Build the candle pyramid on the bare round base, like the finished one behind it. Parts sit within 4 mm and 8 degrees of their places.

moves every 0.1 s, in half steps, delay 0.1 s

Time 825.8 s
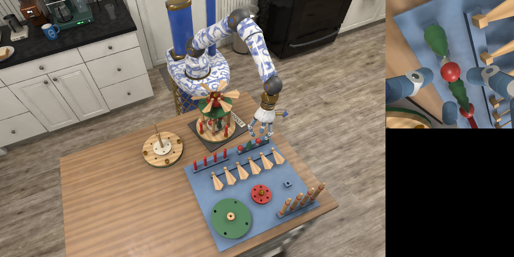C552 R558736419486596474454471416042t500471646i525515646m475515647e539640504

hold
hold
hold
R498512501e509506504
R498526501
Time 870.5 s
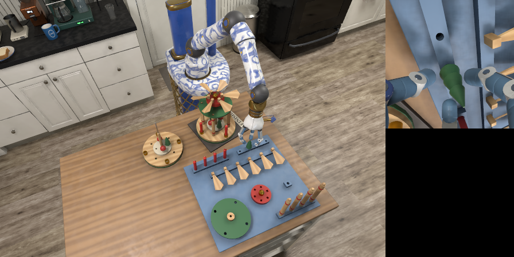C552 R546742415490596474466472410036t500474647i522513647m477513647e533639498

hold
hold
R500500500i494496501m506497501
Ri495497501m505497501
Ri495497501m505497501
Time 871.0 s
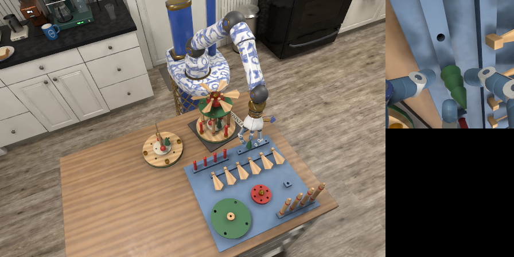C552 R546741415490596474466472410035t500474647i522513647m478513647e533639498

Ri493496499m507496499
Ri492495499m507496499
Ri492495498m508496498
Ri491495497m508496498
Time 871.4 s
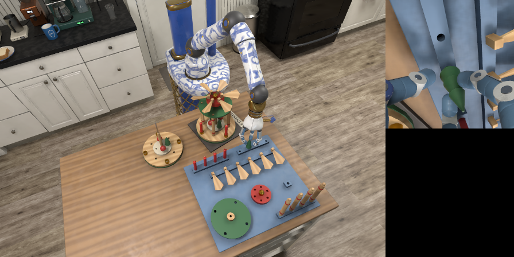C552 R546741415490596474466472410025t500474647i515508648m484508648e533639498

Ri490496496m509497497
Rm509498497
Ri491498497
hold
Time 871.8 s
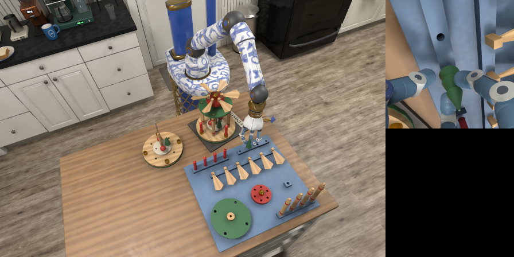C552 R546741415490596474466472410023t500474647i515506648m485507648e533639498

hold
R500494500
R500488500
R500478500
R500468500
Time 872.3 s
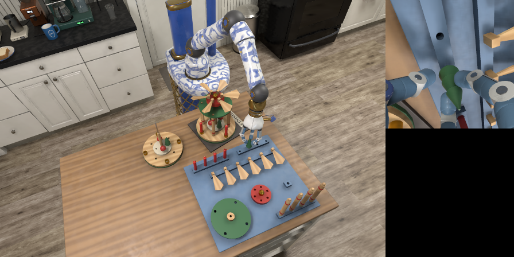C552 R546740415490596474466472410023t500474647i514506648m485507648e533638499

R500448500502494501500
R498426501502488501500
R496402499504482501500
R498386499504476501500
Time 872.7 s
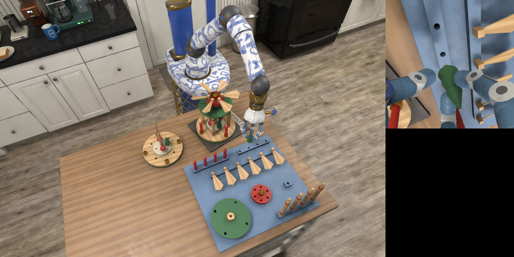C552 R546727415491596474471473408023t500474647i514506648m485507648e529634501

R495380497505472503500
R493378498507470502500
R491376496507468502500
R488378495507468502500
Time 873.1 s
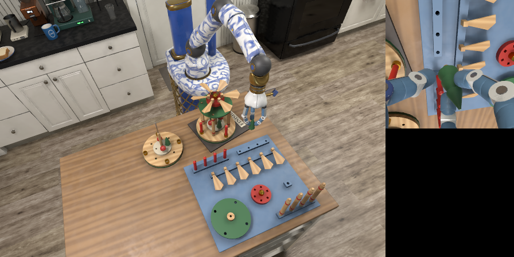C552 R545697414495597477495477403023t500474647i514506648m485507648e519626505

R481380493504466501500
R468390489504464501500
R434430480504462501500
R404476471504462501500
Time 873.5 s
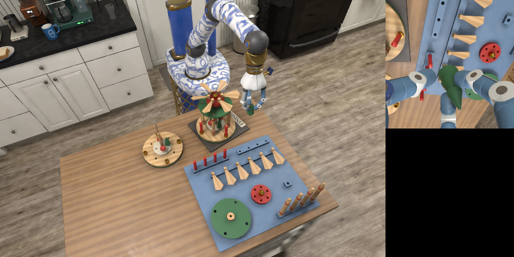C552 R537676412500598480521480404023t500474647i514506648m485507648e513625502

R387502468504462501500
R384510473504464501500
R385510477502464499500
R384510481502462499500
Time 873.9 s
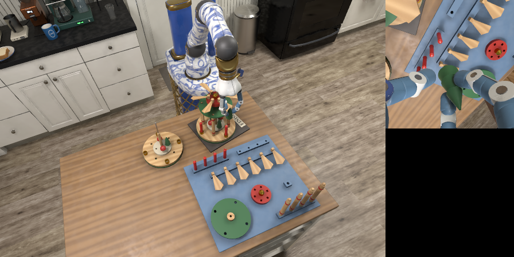C552 R516677407505599484543483411023t500474647i514506648m485507648e504625498

R382510488502462499500
R383510492500462500500
R380510497500462500500
R380510501500462500500
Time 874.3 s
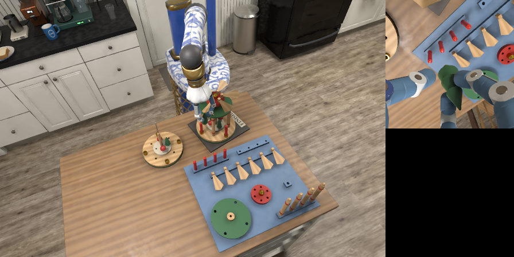C552 R491679405510599487566483427023t500474647i514506648m485507648e493625495

R379512506499464498500
R379510512499464498500e447516484
R378510518499466498500e448518486
R379510522498468499500
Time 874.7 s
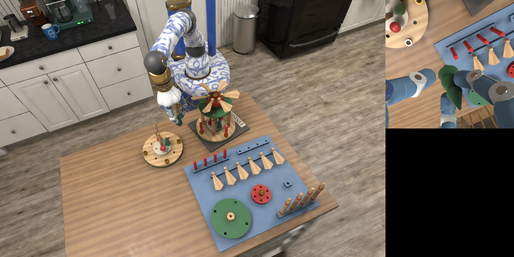C552 R465681408515598490583482447023t500474647i514506648m485507648e481628491

R379510529498470499500
R385514533498470499500
R403538530499472498500
R422566525499476498500
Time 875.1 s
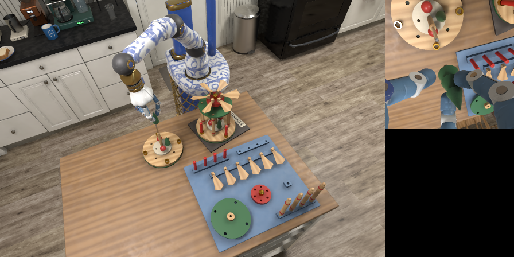C552 R440684414519598492592479467023t500474647i514506648m485507648e469632490

R449594517498484501500
R474612510498492501500
R488620503
R494620502
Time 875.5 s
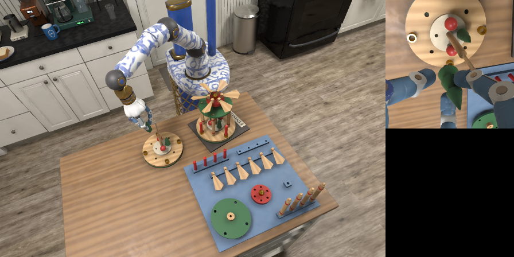C552 R430705418521598494595478477023t500474647i514506648m485507648e462635489

R496612501
R499600502
R498580501
R500556500
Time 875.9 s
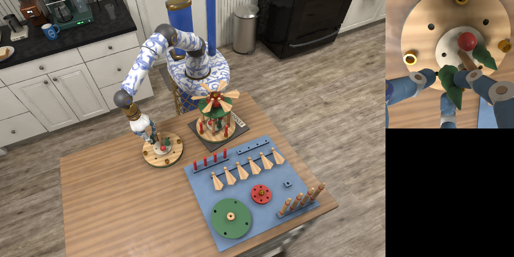C552 R429730418521598494595478477023t500474647i514506648m485507648e459641485

R500530500
R500508500
hold
hold
hold
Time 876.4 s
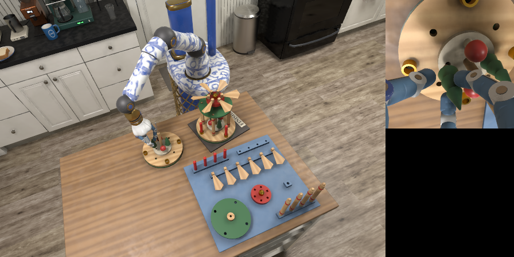C552 R429734418521598494595478477023t500474647i514506648m485507648e459642484

hold
R502500499
R506504498501500502500
R510506497501500504500
R510506497
R506506498
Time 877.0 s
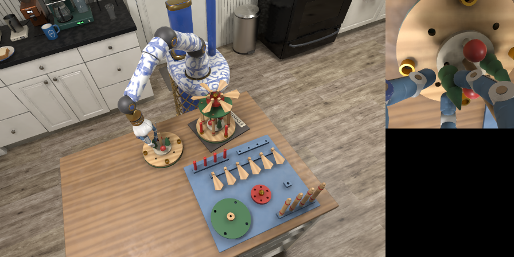C552 R430735418519598494595480477023t500474647i514506648m485507648e460642484

R502508499
R500508500
R500508500
R500510500e506506492
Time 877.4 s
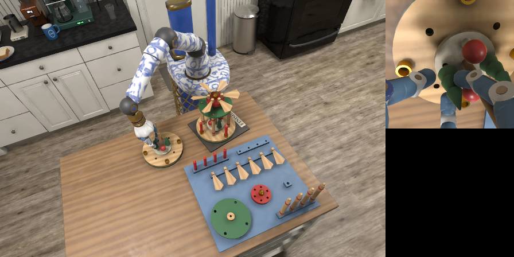C552 R431737418519598494595480477023t500474647i514506648m485507648e460642483

R500510500e506506492
R500510500e503504495
R498506501e499502498
Re499502498
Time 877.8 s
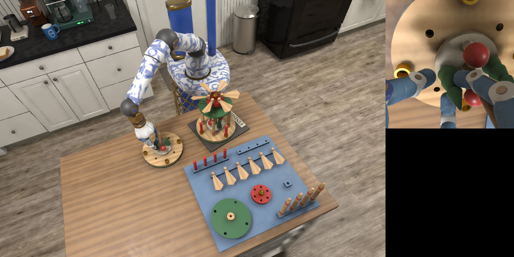C552 R431739418519598494595480477023t500474647i514506648m485507648e461643482

R500502500
hold
hold
R500500500
hold
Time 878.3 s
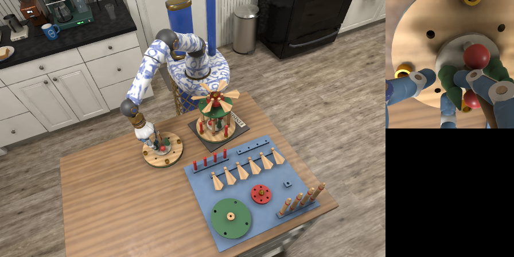C552 R431739418519598494595480477023t500474647i515505648m485506648e461643482

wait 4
Ri495499498m505499498
R500498500i499500500m501500500
Rt500499500i501501500m499501500
R500496500t500498500i501501500m499501500
Rt500497500i502501500m498501500
R500494500t500497500i502502500m498502500
R502486499t500494500i507505499m493505499
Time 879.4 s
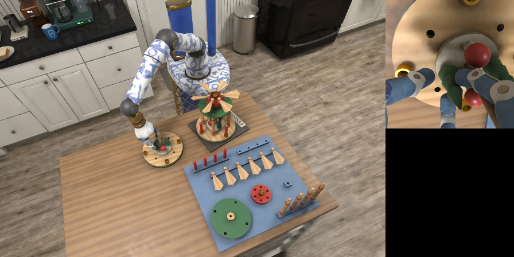C552 R431739418519598494595480477027t500472647i516506649m483507648e461643482

R502474499t500496500i508507499m493506499
R500454500501498502500t500499500i506506499m495505499
R501432502501496502500t500503500i503504499m498503499
R502410501499492504500t500504500
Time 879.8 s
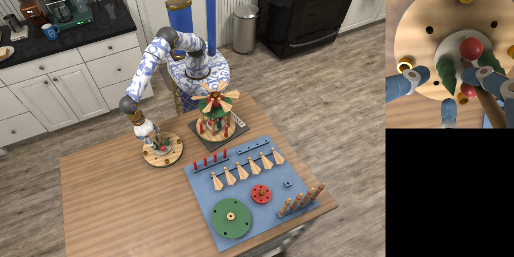C552 R431731417518598495596481478041t500468647i523513647m477513647e462639485

R504394499497490505500t500504500
R507386496497490505500
R511386495499488504500
R520390490500488506500i499500500
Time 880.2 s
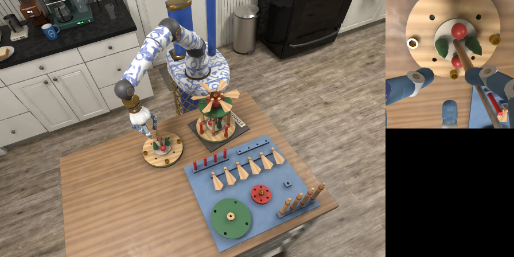C552 R432711417515599494597484484039t500472647i524514647m477514647e465634489

R532406480498486507500
R555466467498486507500
R574530454498486507500
R584560446498486507500
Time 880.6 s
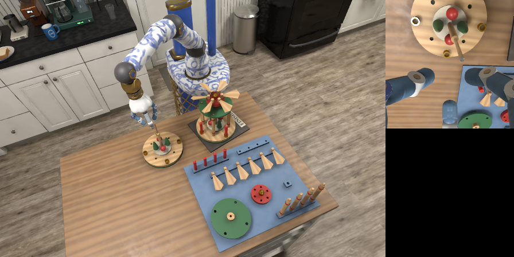C552 R439694413511599494599489494038t500473647i523514647m477514647e469632489

R585564448498486507500
R584562451498488507500
R583564449498488507500
R585562448498488507500
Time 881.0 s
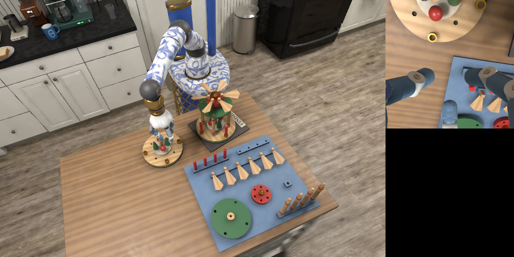C552 R456707402506600494600494504038t500473647i523514647m477514647e477637483

R583562449498488507500
R578560453497490505500
R567558458499492502500
R544550473499494502500e528538475
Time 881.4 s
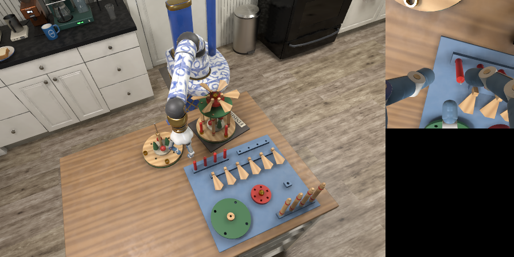C552 R475722389502600493599499513038t500473647i523514647m477514647e486649473

R523538487
R509518495
R500506500
hold
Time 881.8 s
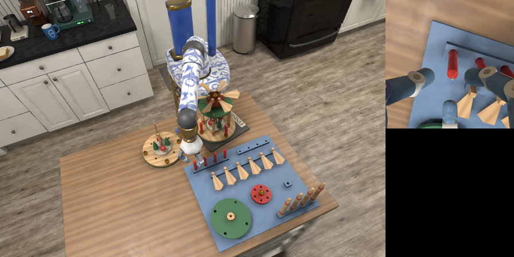C552 R480729387501600493599500515038t500473647i523514647m477514647e488652471

hold
hold
hold
R502520501502498501500t500505500i495497500m505497500
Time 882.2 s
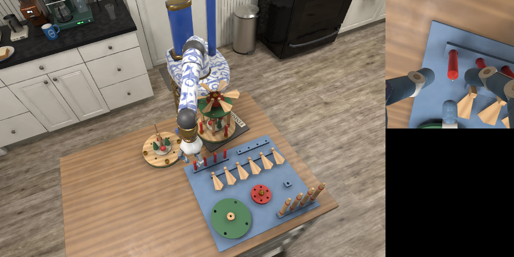C552 R480729387501600493599500515038t500473647i523514647m477514647e488651471

R504538501
R504546499502500501500t500505500i495497500
R502540501t500505500i495497500m505497500
R501524502t500505500i495497500m505497500
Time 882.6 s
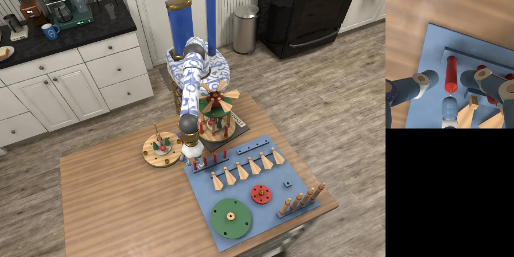C552 R480737387500600495599501516028t500478647i518511647m481511647e489654469

Rt500505500i495497500m505497500
Rt500505500i495497500m505497500
Rt500505500i495497500m505497500
R500500500t500505500i495497500m505497500
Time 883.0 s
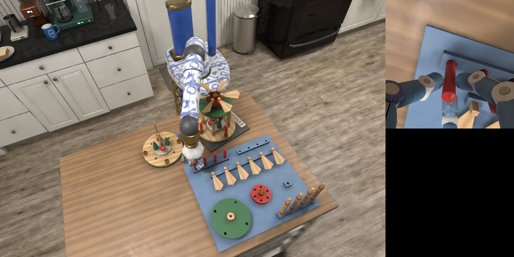C552 R480738387500600495599501516015t500484647i513508647m487508647e489655469

Rt500505500i495497500m505497500
Rt500503498i496497497m504498497
Rt500506496i491495494m509495494
Rt500509494i487492491m513492491
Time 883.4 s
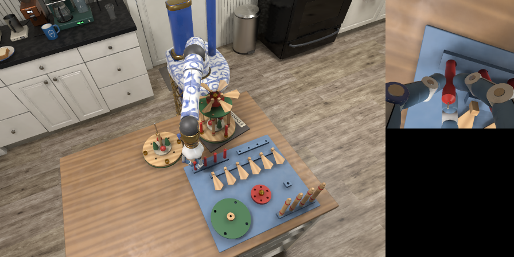C552 R480738387500600495599501516010t500486647i511506648m489507647e489655469

Rt500510495
Rm512493493
hold
R500498500
R500492500
R500484500
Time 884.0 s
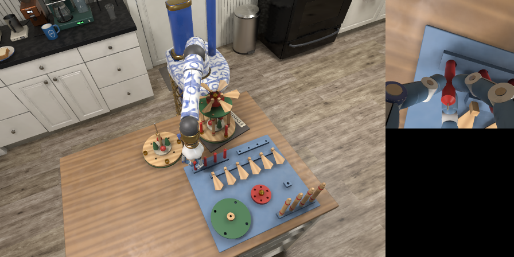C552 R480739387500600495599501516009t500487646i510506647m489506646e489655469

R500476500
R496470501
R479466508500498500500
R456466515500496500500
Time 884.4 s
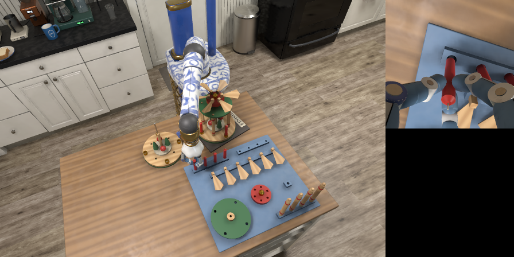C552 R480734387500600494599501516009t500487646i510506647m490506646e489654470

R432464524500492500500
R415464529500490500500
R406468533500490500500
R406476533500490500500
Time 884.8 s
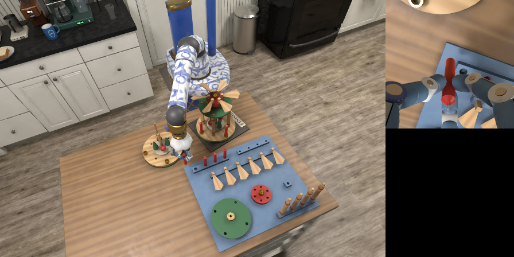C552 R467726392501600494598501521009t500487646i510506647m490506646e482647474

R413496529500490500500
R426516525500492500500
R454526515
R481528507
